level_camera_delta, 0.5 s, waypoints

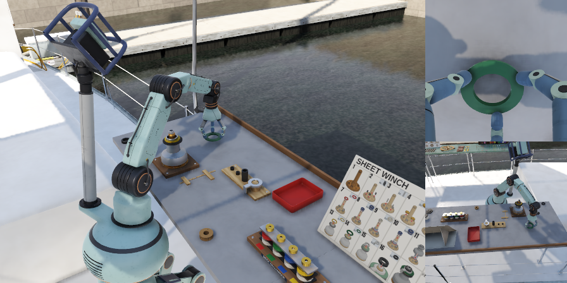R -43 889 1678, 0 100 1, 87 0 50, 71, tips 0 -45 145, 35 18 145, -39 24 146. Base. Camera 941, -2 49 87, 100 5 0

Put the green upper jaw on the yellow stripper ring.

R426336421500500500485t500534489i459478477m544473478 B500500500
